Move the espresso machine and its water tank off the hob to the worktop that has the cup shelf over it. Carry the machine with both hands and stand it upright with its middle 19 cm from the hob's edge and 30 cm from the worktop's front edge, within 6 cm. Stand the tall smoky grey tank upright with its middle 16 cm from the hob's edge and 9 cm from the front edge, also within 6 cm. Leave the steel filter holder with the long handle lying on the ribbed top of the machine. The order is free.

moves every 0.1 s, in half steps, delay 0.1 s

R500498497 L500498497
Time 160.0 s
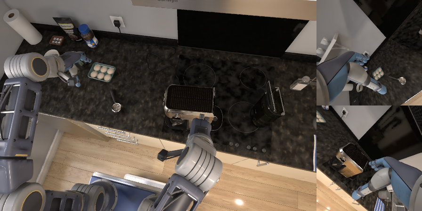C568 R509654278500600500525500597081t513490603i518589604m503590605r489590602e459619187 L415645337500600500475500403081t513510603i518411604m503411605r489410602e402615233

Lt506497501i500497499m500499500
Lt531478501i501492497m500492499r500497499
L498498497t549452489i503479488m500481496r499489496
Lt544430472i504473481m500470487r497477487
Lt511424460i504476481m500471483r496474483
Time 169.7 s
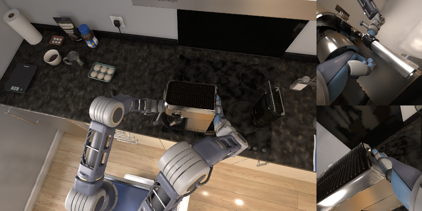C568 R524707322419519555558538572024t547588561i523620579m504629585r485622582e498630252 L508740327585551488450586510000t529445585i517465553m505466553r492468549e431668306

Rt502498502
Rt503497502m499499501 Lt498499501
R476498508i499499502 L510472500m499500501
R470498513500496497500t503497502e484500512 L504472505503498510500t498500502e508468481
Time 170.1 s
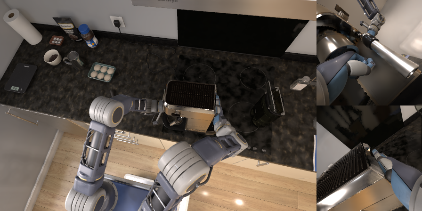C568 R524707323419519555558538572024t546588562i523620580m504629585r485622582e498630252 L508740327585551488450586510000t529444585i517465554m505466553r492468549e431668306

R458498525500492497500t503497503 L491472515503496510500e502468483
R449498535500490497500t504497503i499499502m500499502 L480472520503494510500
R437498546500488497500t505497503 L469474532503492510500t499501502m500501500
R428498554500486497500t504497503 L461474541503490508500i501499501
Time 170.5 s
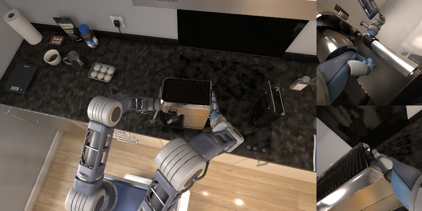C568 R519707328417518553555539574025t547587562i522621581m503629585r485622582e496631255 L503740332585551491449586508000t528444585i517464554m504466554r492468549e429668307

R418498564500484497500t502497503m500499501 L451472551502488509500
R409498571500482497500t502497503 L443470557503486510500t500501503i501500501
R404498575502482496500t502497503i501499501m500499501 L440470560503486510500
R404496575502482496500 L438472561502486509500
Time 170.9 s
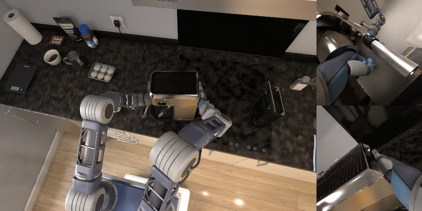C568 R508707339413518546549539578025t547587562i522621581m504629586r485622582e493632259 L491740342586551498449586504000t528445585i518464553m504467554r492468549e421668309

R404496575502482499500t502498503m500500499 L440474560502486509500i500500501m501499500
R405498574502480499500 L441474561503484510500
R404496572500480497500m500500499 L440472562503484510500e479484496
R403496573500482497500 L440470562502486509500i499500501e482486496
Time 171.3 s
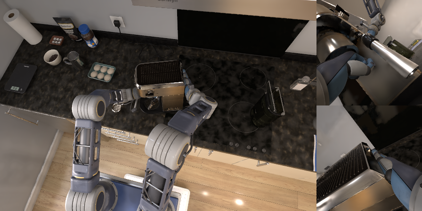C568 R491707357408519534539539584024t546587563i522620581m503628587r485622582e489636267 L473740357585551510449586497000t528445585i518465553m505466554r492468549e412670311

R401496572502482499500m500500498 L441470564500486510500t500501504
R403498571502480499500m501500498 L441472564500486510500
R403498571503482498500m501500498 L442474563502486509500t500502504i500499501
R405500567503482498500m501500497 L444474561502486509500
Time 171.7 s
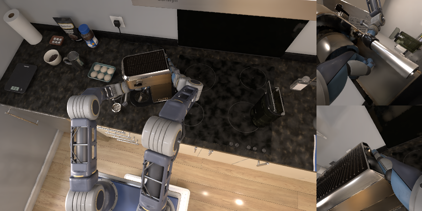C568 R477707370405519525531539587024t546587563i522621581m503628587r485622582e485643275 L460740369584552517449586492000t528445585i517465553m505466554r492468549e405673313

R410504560502484499500i500499501m501501496e464548545 L449478558500488510500t501502504m499500500
R416510555502486499500m500502495 L455484553500490510500
R426514545502488499500t503497502m500501498 L464490545501492507500
R436516535m500501501 L476492537i500500501
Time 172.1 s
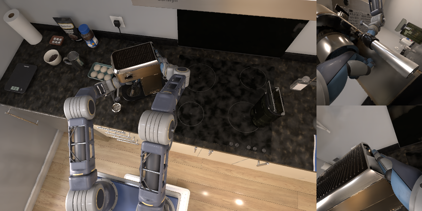C568 R461710386403519515521539590025t546588562i522621581m504630583r485622582e480653285 L444742383582551526450586487000t529445585i517464553m504466554r492468549e398680315

R449520522503494498500m500501501 L487494528500498510500
R459522512t502498502i500499502m500499503 L495498519t501503505
R467520503t504497502 L503496513
R472516499 L508492507m501500500
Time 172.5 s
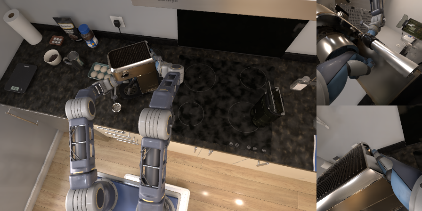C568 R455715391403518513519538590026t547587562i523621581m504630584r485622582e478660290 L439748388582551527451586486000t529444585i517465554m504466554r492468549e394688317

R478516497t504497503i500497503m500498502 L511490504
R482514496t501498503i499496504 L514492505
R486510495 L516490505t500505506m500501499
R488506497i499499501m499500499 L518488504t500506507
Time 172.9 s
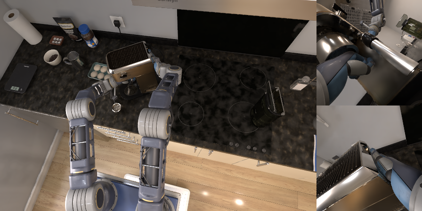C568 R454718391403519514520537591027t553584563i523620582m504629586r485622582e477662291 L438749388582551528451586486000t529443584i517464554m505466554r492468549e393690317

Rt497500502m499500500 L518488504i500501500
Rt496501502 Lt499507507
R491500495t495501502i499499501
Rt494501502 Lt499507507i501500500
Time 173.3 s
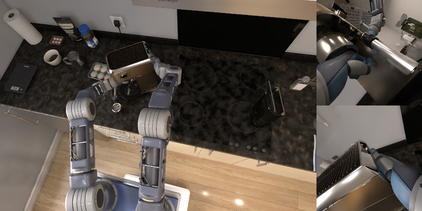C568 R454718391403519514520537591027t552585563i523620581m504629585r485622582e477662291 L438749388581551528451586486000t529444584i517465554m505467553r492468549e393691318

Rt492502502 L517486502
Rt493502502i499499501
Rm500499501 Lr500501501
hold
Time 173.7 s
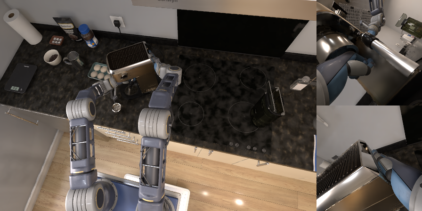C568 R454718391403519514520537591025t546587563i523621581m503629585r485622581e477662291 L438750388581551528450586486000t529445585i518465553m505467553r492468549e393690318

Rt495501501
Rt497501501
Rt497500501 Li499500500
Rt497500501r500499501 Lm500499500r500499500
R489500496t498500501i499498502m500498502 Lr500499499
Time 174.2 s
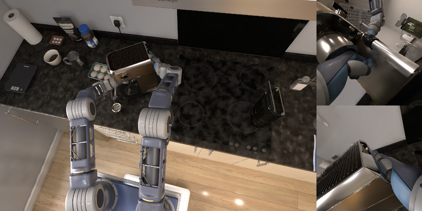C568 R454718391403520514520537591024t544588563i522621581m504629585r485622581e477662291 L438750388581552528450586486000t528445585i518465553m505467553r492469550e393690318

R492498496t500500501 L511486501
R496496495r500499502 L510490500
R502494493t503499500i499498503 L507494499
R511494489t504498500 L503500500t501505506
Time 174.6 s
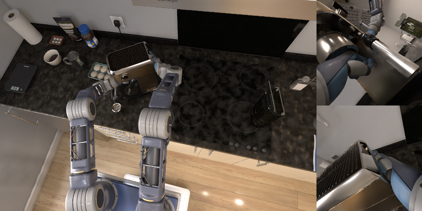C568 R454719391403520513520537591023t543588563i522620581m504629585r485622582e478662291 L438750388581552528450585486000t528445585i517465553m505466553r492468549e394690318

R524492482t503499500 L497506500
R535490467i500499501r500501499 L482512496m500501500
R544490453t501500499i501501499m500501499 L464516490t500503503
R548488435i501502498r500501498 L439512484t500498498e476508498
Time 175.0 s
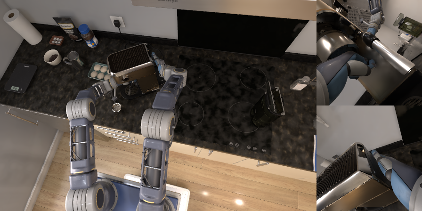C568 R459717387403519512519538591023t546587563i521619584m504628587r485621583e480660289 L437751387579554528448584487000t529449590i517465553m505466553r492468549e393690318

R548486419r500501498 L417502478t500496496e465506497
R547484407 L405494470t500496496
R545484404i500501498r500501499e512450457 L397484466
R542484411r500502498 L403478467
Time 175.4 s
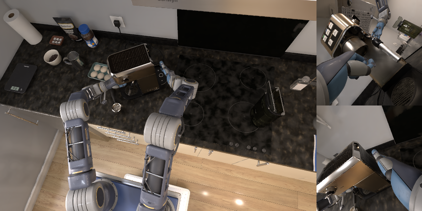C568 R470715368403519513519537591025t546587562i522621581m504629586r485621583e485649281 L419753382579554528447584486000t529446587i517465553m505467553r492468549e386691316

R538488422r500501498 L413468469t500499499
R532490440i500501499r500502498 L426462474
R521492458r500501499 L443460479
R510496477r500499500 L463468486e475480487
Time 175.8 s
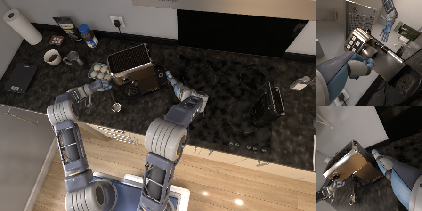C568 R478713354403519513519537591024t546587562i522620582m504629586r485623581e488641273 L401746376579555527447584486000t529446586i517465553m505467553r492468549e376686313

Ri500502498r500499501 L481480492e479488489
L492490496e488496494
Le496500498
hold
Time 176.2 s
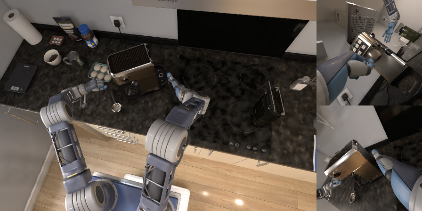C568 R479712352403519512519538591025t546587562i522621581m504629586r485622582e488640272 L397743375579555527447584486000t529446586i517465553m505467553r492468549e372682311

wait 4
L503498498
hold
hold
hold
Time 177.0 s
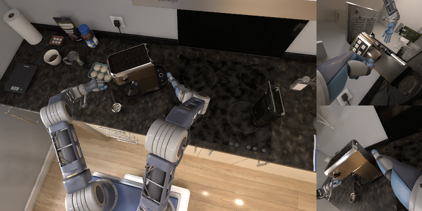C568 R479712352403519512519538591025t546587562i522621581m504629586r485622582e488640272 L398743375579555527447584486000t529446586i517465553m505467553r492468549e372682311

Li500501501
Lt499507506i500506513m500501506r500501502
Lt498524516i501497538m500496527r500505514
Lt490545520i502469551m499477546r499487543
Lt486553512i502443539m499450544r498459552
Lt486544502i501448515m499452526r498443538
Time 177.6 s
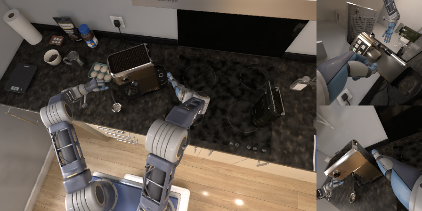C568 R479712352403519512519538591025t546587562i522621581m504629586r485622582e488640272 L398743375579555527447584486000t527466601i517465589m505465579r492473565e372682311

Lt491526496i498471499r499451513
Li499489497m500483500
Lm500490500r500488498
hold
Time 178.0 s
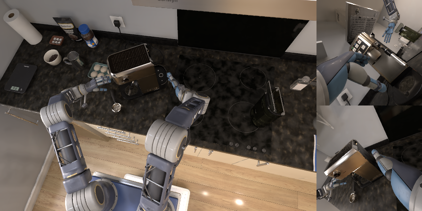C568 R479712352403519512519538591025t546587562i522621581m504629586r485622582e488640272 L398743375579555527447584486079t514507604i518414605m504418605r490418603e372682311

hold
Rt510494502i500499500 Lt500501500
Rt524471514i498496504m500496503r500498501
Rt521442527i497493506m500492504r502496503
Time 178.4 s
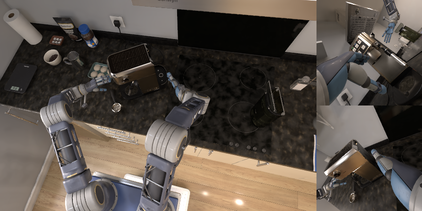C568 R479712352403519512519538591026t548586563i522621581m504629586r485622582e488640272 L398743375579555527447584486081t513510603i518411604m504410605r490410602e372682311

Rt494417533i496492506m500487504r503492505
Rt454411520i497495503m500489502r504492504
Rt448432502i499498499m500493500
Rt459460491i500500497m500495500r501497501
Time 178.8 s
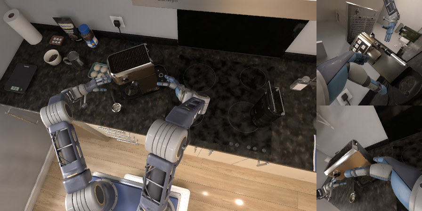C568 R479712352403519512519538591081t543496600i518610592m504615591r489613587e488640272 L398743375579555527447584486081t513511603i518411604m504410605r490410602e372682311

Rt480483490
hold
hold
R505498494500502500500 L499496496500498500500
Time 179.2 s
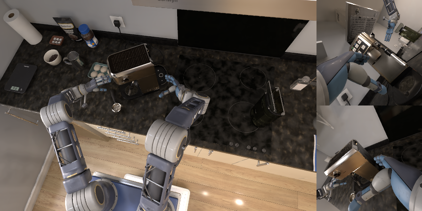C568 R479712352403519512519538591081t514470590i518610589m504611591r489611588e488640272 L398743375579555527447584486081t513511603i518411604m504410605r490410602e372682311

R513498487502504499500t499500500i500500501 L499496493498494501500t500498501i500502501m500502500r500502500
R527498479504508499500 L501496492497490502500
R539500472506512501500t500501501i500499501m500499501r500499501 L503494488497486505500t500495501i500504501m500502500r500503500
R553502464507516499500t500500501 L505494484495482506500i500505501m500505500r500505500
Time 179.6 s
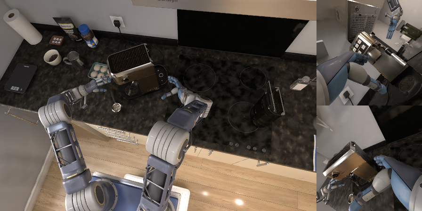C568 R483713349403519517523536591081t513469589i518610590m504611591r489611588e489639270 L398743374577556530447583481081t513509604i518412605m504412605r490412602e372679310

R565502457509520498500t500501501i500498501m500498501r500498502 L504492479493476508500t500495501i500505500m500507500r500505500
R576502448509522498500t500502502i500498502m500499500 L504490476490472510500i500505500m500505500r500505500
R586504441510526500500t500500499i500499501m500499501r500498501 L505490474489468511500t500495500i500506500m500507500r500507500
R590506437512528499500t500503502i500499501m500499501 L505492474489466511500t500492500i500505500r500505500
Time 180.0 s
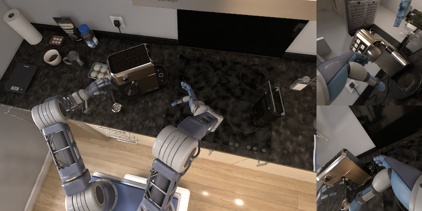C568 R498713340407519533537530588081t513470591i518608591m504609592r489609590e494637266 L398741370566563540447578466073t513504605i518419605m504418605r490418602e375668306

R589506435512526499500t500499500r500498501 L506490475491466512500t500492499i500507500m500507500r500507500
R590504437512526499500t500503503i500497502r500499501e535506486 L506490475491468512500t500492499m500510500r500505500
R589504438512528499500t500499500i500499501m500499501 L506490475489468511500t500490500i500507500m500507500r500507500
R589506438512528499500t500502501i500498501r500499501 L506492475489466511500t500499500i500501500m500502500r500507500
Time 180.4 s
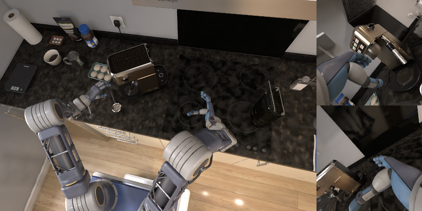C568 R516715329415516550553523582081t513471591i518607592m504608593r489608590e502637261 L399740366551570549451571450057t513496605i518426605m504425605r490425602e380655300

R589504438512528499500t500510506i500494503m500496502r500498501 L506492475490466510500t500487499i500509499m500503499r500507500
R587504440512528499500t500502502i500499501m500498502 L507496477489468509500t500495500i500507500m500507500r500506500
R587506440512526499500t500506504i500496502m500497501r500498501 L507498479488468507500t500494500i500504500m500503500r500504500
R589506438513526500500t500495497i500502500m500500501r500500501 L508504481487466505500t501480496i500512499m500509499r500506500
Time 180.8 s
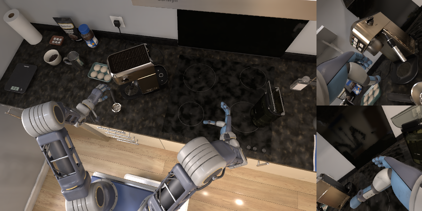C568 R538716316430511570571515569081t513477595i518603595m504605595r490606591e511640257 L400740361530579553462561431039t513485604i518435605m504433605r490433602e387645294

R590506440513528500500t500501501i500499501m500499501r500499502 L508506484487466505500t500497500i500505500m500505500e550478486
R588504441512528499500t500496498i500502500m500500501r500500501 L509510485485468504500t499499500r500504500e562484492
R586506441512528499500t500503502i500497502m500498501r500498501 L507514487484468502500e566490494
R570504450509522498500t500498499i500499501m500499501 L504512489488472501500m500501500e558496496
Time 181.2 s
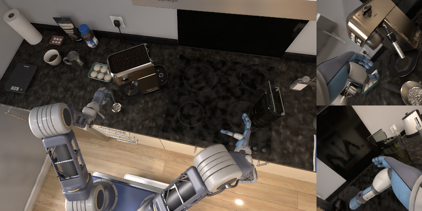C568 R558717303446504584584509554081t513475595i518604595m504605596r490605593e521645253 L401742358515585550479552417027t513479604i518440605m504439605r490438602e398640291

R549502465507516499500t500504502i500496502m500498501 L503508490493480501500e543498497
R536500475506512501500t500499499i500501500m500499501 L502506493493484501500t500501500e534500499
R534500476504512499500i500501499 L502510493492486499500e554506501
R534500476504512499500t500499500i500501500r500499501 L502510493493486501500e599522504
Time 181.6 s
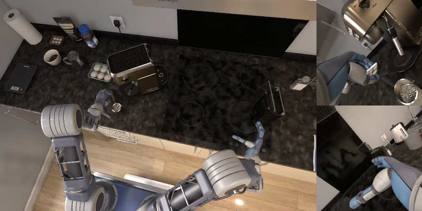C568 R570718296456500590590506544081t513477596i517602597m504603597r490604593e527648250 L402744356507589546492546412029t512481604i518440605m504439605r490439602e408639290

R535502473504512499500t500501500 L502510493493486501500e642542500
R539502472507512499500 L503504495494486499500e661560491
R541502471507512499500 L505502496496484501500e646568482
R539502472504514499500 L505502496494484502500e618562479
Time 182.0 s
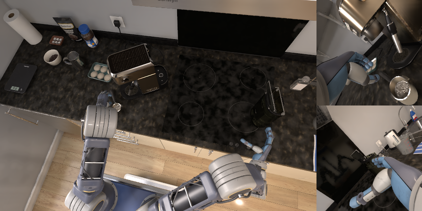C568 R578719291465497594593504535081t512478596i517602597m504603597r490603594e531651247 L402747355503591541502541409029t512481604i518440605m504439605r490439602e435647290

R550502466507516499500t501500500i500499500m500499501r500499501 L502508493491480502500e602562474
R566504458509520498500 L504512492488474501500e593560466
R573512463509524498500t502500501i500498501m500498501r500499501 L505514491488470501500e571544465
R566514481510522500500t501500501 L505512491490472500500e545522470
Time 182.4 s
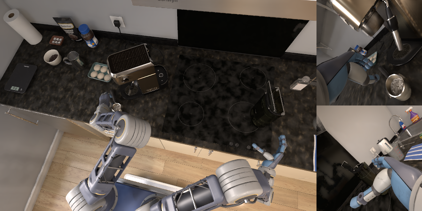C568 R592720284478492597597501523081t512478596i517601597m504602598r490602595e536656244 L403749353496594534517535408029t512482604i518440605m504439605r490439602e458660284

R554520504508516501500 L504510492492478499500e528512478
R543524520504514499500 L502508493493482501500e519508482
R529526533504510499500 L501506494494488499500e514508489
R516524540 L499504496497494500500
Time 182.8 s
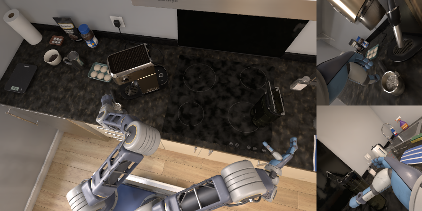C568 R603725286489487599599500511081t513478597i517600598m504601598r490602595e541663244 L404752352491596527532529410029t512482604i518440605m504439605r490439602e465663279

R508520539 L498500497498496501500e508508497
R505516532500502500500 Le504506499
R502508522
R499502511
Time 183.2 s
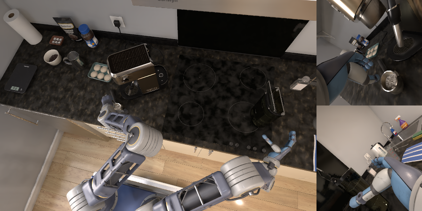C568 R606729294491486599600500509081t513478597i517600598m504601598r490602595e543669248 L404752352490596526534528410029t512482604i518440605m504439605r490439602e467665278

R498498501
hold
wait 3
L497500500
hold
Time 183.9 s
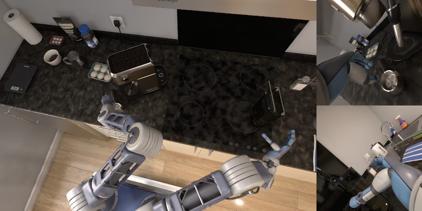C568 R606730295491486599600500509081t513478597i517600598m504601598r490602595e543669248 L404752352490596526534528410029t512482604i518440605m504439605r490439602e467665278

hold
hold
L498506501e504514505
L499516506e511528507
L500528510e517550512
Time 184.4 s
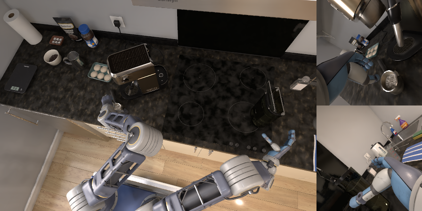C568 R606730294491486599600500509081t513478597i517600598m504601598r490602595e543669248 L404753352490596526534528410029t512482604i518440605m504439605r490439602e467666278

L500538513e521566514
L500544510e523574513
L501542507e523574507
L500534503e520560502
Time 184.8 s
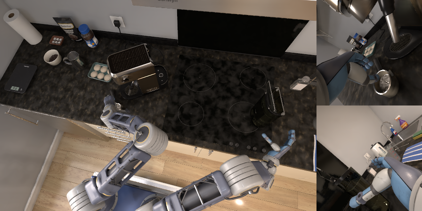C568 R606730294491486599600500509081t513478597i517600598m504601598r490602595e543669248 L404761355490596526534528410029t512482604i518440605m504439605r490439602e472679281

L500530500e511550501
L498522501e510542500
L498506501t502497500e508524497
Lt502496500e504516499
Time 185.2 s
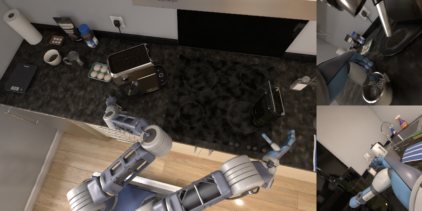C568 R606730294491486599600500509081t513478597i517600598m504601598r490602595e543670248 L404766355490596526534528410032t511484604i518440605m504439605r490439602e475689281

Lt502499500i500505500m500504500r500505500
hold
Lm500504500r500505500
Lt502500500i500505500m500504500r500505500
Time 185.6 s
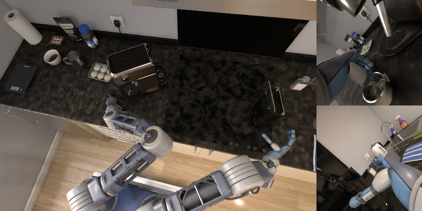C568 R606730294491486599600500509081t513478597i517600598m504601598r490602595e543670248 L404767355490596526534527410029t511484604i518443605m504442605r490442602e475690281

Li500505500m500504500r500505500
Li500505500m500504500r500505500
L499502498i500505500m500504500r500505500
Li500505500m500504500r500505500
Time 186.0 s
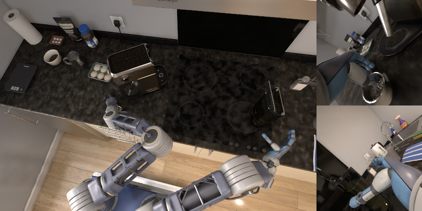C568 R606730294491486599600500509081t513478597i517600598m504601598r490602595e543670248 L404767355490596526534528410024t511484604i518449605m504446605r490448602e475690281

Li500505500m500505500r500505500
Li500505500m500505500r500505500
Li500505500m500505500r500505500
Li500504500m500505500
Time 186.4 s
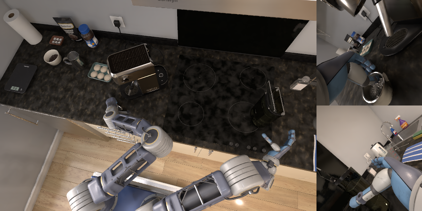C568 R606730294491486599600500509081t513478597i517600598m504601598r490602595e543669248 L404767355490596526534528410018t511484604i518454606m504452605r490454602e475690281

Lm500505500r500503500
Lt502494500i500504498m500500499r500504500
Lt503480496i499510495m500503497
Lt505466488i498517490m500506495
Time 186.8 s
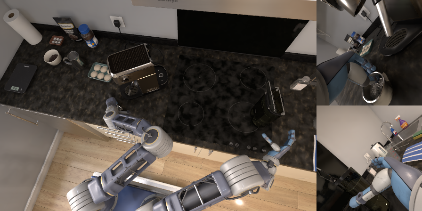C568 R606730294491486599600500509081t513478597i517600598m504601598r490602595e543669248 L404767355490596526534528410014t511484604i518458606m504457605r490458602e475690281

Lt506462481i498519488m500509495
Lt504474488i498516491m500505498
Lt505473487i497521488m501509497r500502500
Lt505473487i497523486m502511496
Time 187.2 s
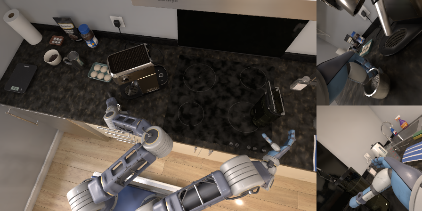C568 R606730295491486599600500509081t513478597i517600598m504601598r490602595e543669248 L404767355490596526534528410000t512470602i517462603m502459603r490460602e475691281

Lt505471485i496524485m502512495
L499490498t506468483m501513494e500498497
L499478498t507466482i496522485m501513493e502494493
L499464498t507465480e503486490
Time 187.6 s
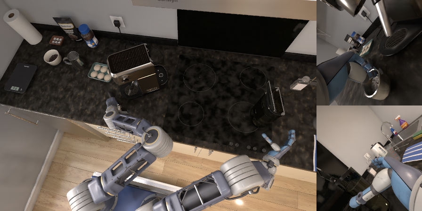C568 R606730294491486599600500509081t513478597i517600598m504601598r490602595e543670248 L404767355490596526534528410000t511471603i517464603m503461604r490462602e475691281

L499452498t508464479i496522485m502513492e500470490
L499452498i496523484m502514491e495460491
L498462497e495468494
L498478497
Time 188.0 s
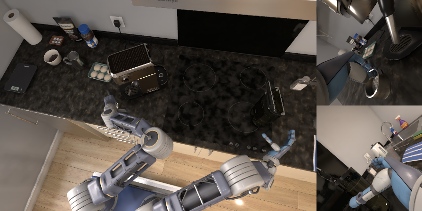C568 R606730294491486599600500509081t513478597i517600598m504601598r490602595e543669248 L404758355490596526534528410000t511471603i518464603m503461605r490462603e475685278

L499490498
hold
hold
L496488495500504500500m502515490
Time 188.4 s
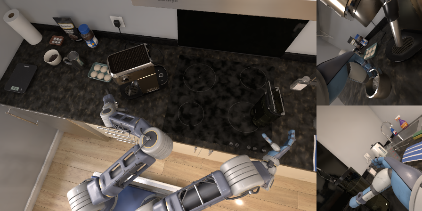C568 R606730294491486599600500509081t513478597i517600598m504601598r490602595e543669248 L404756355490596526534528410000t511471603i517464603m503461605r490462603e475683278

L492478493500508500500
L488464491500512500500
L486452488500516500500
L482436484500522500500
